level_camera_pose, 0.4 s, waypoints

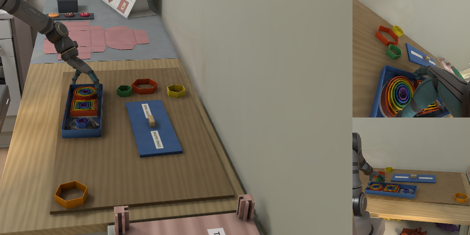R -307 741 1488, -1 100 -2, 87 0 -49, 81, tips 12 -17 100, 18 97 99, 3 96 102. Base. Camera 1661, 2 50 87, 100 -3 0
R423685622499600498587500451081t500500500i500500500m500500500 B500500500

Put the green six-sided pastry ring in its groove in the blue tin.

R423683622499600498587500451081t500501500i500498502
